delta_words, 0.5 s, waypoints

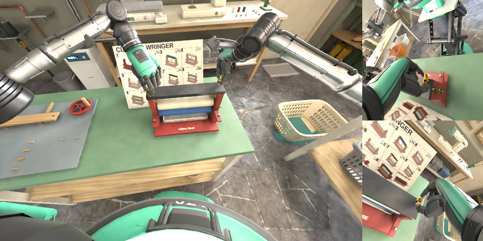R 152 323 432, -1 100 -1, -10 1 99, 13, tips 14 27 124, 15 67 125, 6 44 75, -10 41 66, -22 39 59. L -122 323 363, 0 100 0, -70 0 72, 13, tips 15 -27 124, 15 -67 126, 6 -43 74, -10 -40 66, -21 -39 59. Base. Head 6 50. Camera 547, -1 82 58, 100 1 0

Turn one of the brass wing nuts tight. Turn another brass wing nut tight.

R left 2 away 1 cw 67 open 1t501500501i500499500m500500500r500500499l500500500 L right 0 cw 24 close 1t500501500i500500500m500500500r500500500l501500500
